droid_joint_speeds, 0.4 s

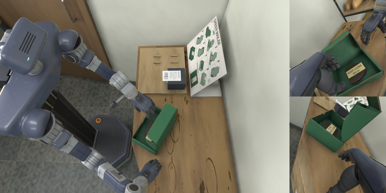R joints 26 35 3 76 40 -108 -79, 501 -293 908, 3 5 -100, 43 90 5, 96, tips 15 -13 123, 21 106 124, 4 107 125, -13 107 121, -28 103 103. L joints -12 45 -27 107 11 -109 20, 456 -30 1065, 1 -1 -100, -91 42 -2, 42, tips 15 -20 124, 21 -76 125, 4 -78 125, -12 -77 122, -27 -79 109. Torso joints 624. Base. Camera 584 -415 2022, -12 44 -89, 99 12 -8

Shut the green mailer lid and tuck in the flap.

[0.00, 0.00, 0.00, 0.00, 0.00, 0.00, 0.00, 0.00, 0.000, 0.000, 0.000, 0.000, 0.000, 0.000, 0.000, 0.000, 0.000, 0.000, 0.000, 0.000, 0.000, 0.000, 0.000, 0.21, 0.69, -0.18, -0.24, 0.54, -0.16, 0.25, 0.61, 0.002, -0.012, 0.000, 0.000, 0.007, 0.000, 0.000, 0.005, 0.000, 0.000, 0.004, 0.000, 0.000, 0.004, 0.000, -0.002, 0.000, 0.000, 0.000]
